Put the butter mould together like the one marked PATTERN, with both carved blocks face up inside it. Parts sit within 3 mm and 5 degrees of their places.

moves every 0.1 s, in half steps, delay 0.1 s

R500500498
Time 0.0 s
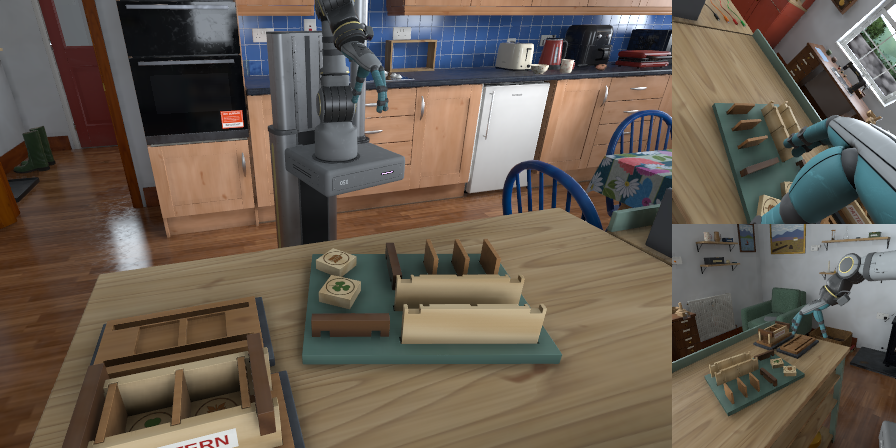C527 R517538461500600500551500414080t513490603i518589604m503590605e499490561

B502497499
B506491495
B513481490
B519471484
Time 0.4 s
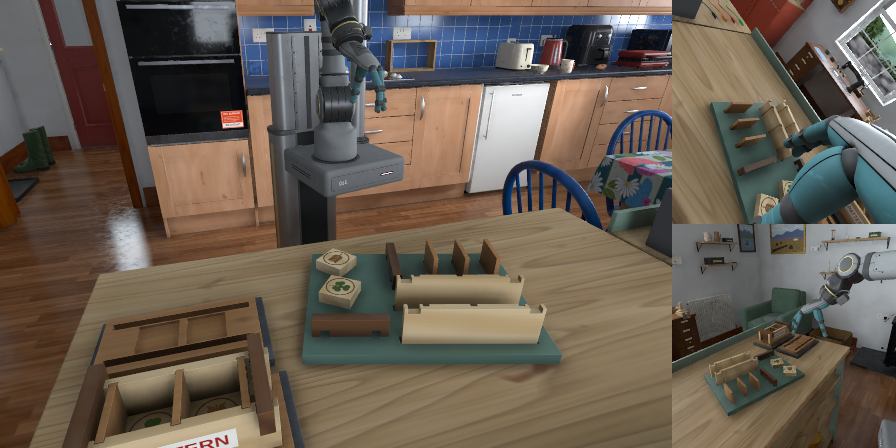C527 R516538459500600499551500414080t513490603i518589604m503590605e498490559

B525462479
B530454475
R500500498 B534448472
B537443470
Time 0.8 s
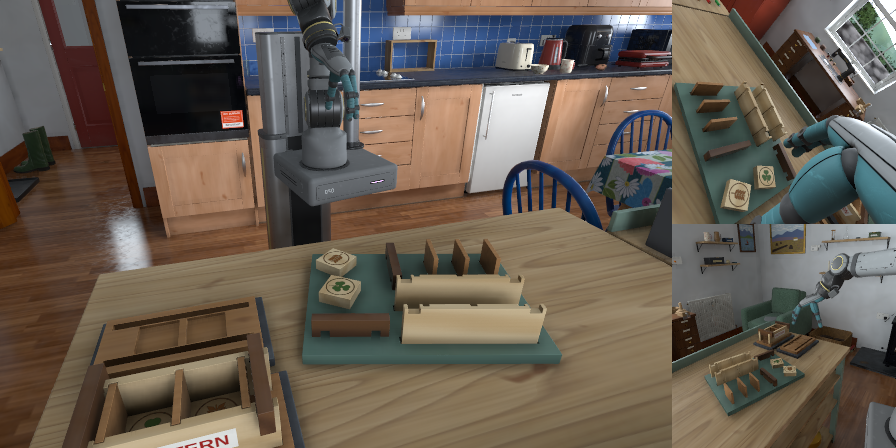C527 R501538441500600499545500411080t513490603i518589604m503590605e490490544

B538440468
B539439467
B538440467
B537442468
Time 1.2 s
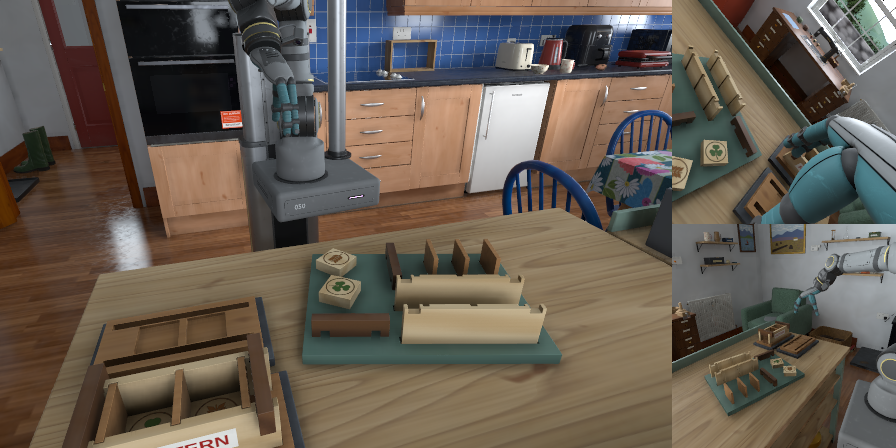C527 R473538412500600500536500407080t513490603i518589604m503590605e471490513

B535446471
B531452474
B527460478
B521469483
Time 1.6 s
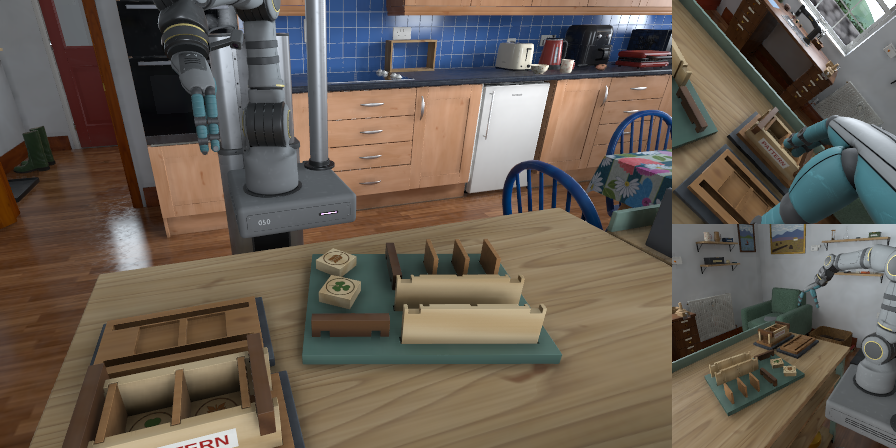C527 R450538393500600500529500404080t513490603i518589604m503590605e457490494

B515478488
B508488493
hold
hold
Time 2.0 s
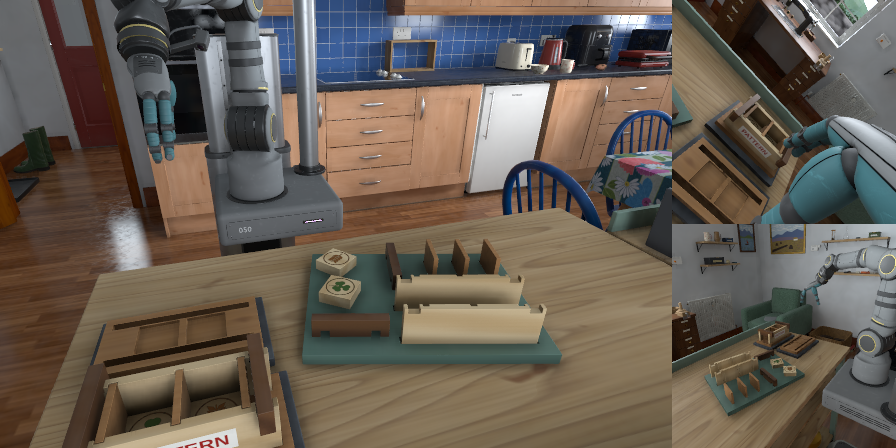C527 R443538388500600500527500404080t513490603i518589604m503590605e452490488

hold
hold
hold
E508504
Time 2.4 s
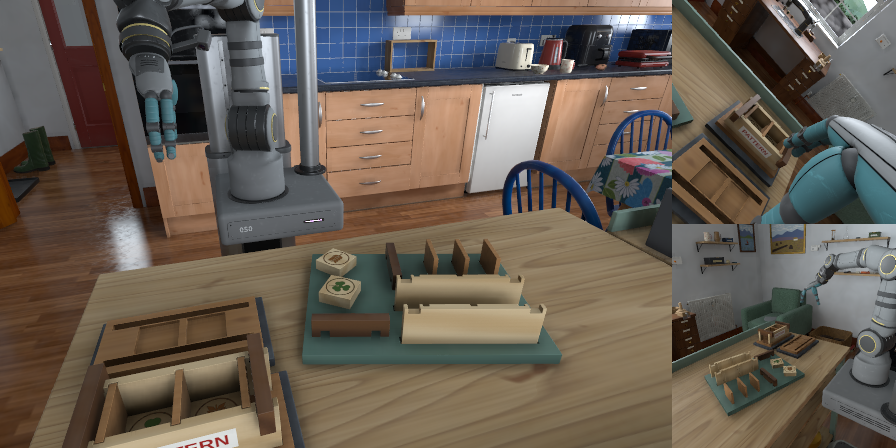C527 R444538388500600500527500404080t513490603i518589604m503590605e452490489

E531514
E565529
E598544
E621554
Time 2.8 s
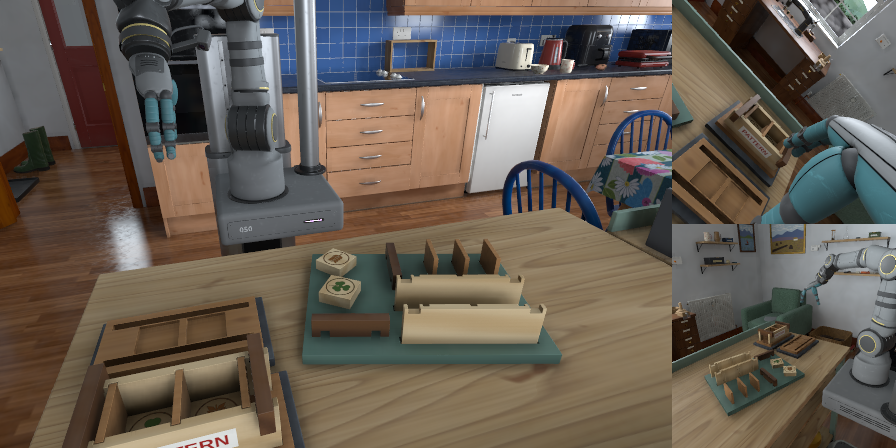C527 R444538388500600500527500404080t513490603i518589604m503590605e452490489

E625556
E610550
E578536
hold
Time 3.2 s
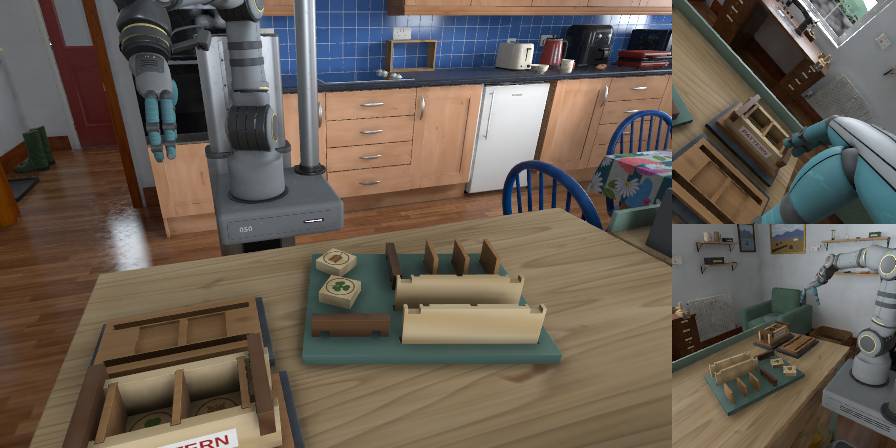C527 R444538388500600500527500404080t513490603i518589604m503590605e452490489

hold
hold
hold
hold
